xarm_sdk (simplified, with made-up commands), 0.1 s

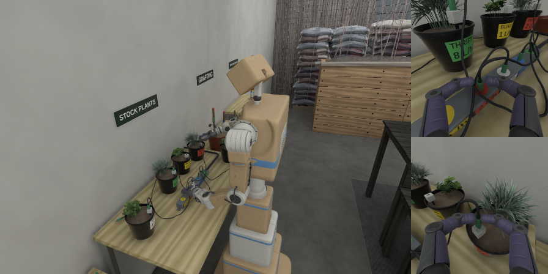R 549 -409 193, 81 47 -34, 50 -87 -2, 7, tips 0 -14 129, 0 10 131. L 430 39 65, 74 -57 -35, -61 -79 0, 17, tips 0 17 130, 0 -16 130. Base. Camera -212 1092 983, 39 -82 -42, -91 -40 -5
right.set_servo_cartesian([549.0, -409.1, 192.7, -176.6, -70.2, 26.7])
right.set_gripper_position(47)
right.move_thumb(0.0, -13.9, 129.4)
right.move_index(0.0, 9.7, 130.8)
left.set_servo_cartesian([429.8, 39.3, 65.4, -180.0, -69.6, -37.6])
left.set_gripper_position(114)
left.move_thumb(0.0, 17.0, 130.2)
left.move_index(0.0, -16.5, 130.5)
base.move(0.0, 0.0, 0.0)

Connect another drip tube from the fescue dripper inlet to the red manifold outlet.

right.set_servo_cartesian([548.7, -409.3, 192.7, -176.7, -70.2, 26.7])
right.set_gripper_position(0)
right.move_thumb(0.0, -6.9, 125.5)
right.move_index(0.0, -2.7, 123.3)
left.set_servo_cartesian([428.6, 38.1, 71.6, -180.0, -69.7, -37.5])
left.set_gripper_position(102)
left.move_thumb(0.0, 16.8, 130.4)
left.move_index(0.0, -15.5, 130.6)
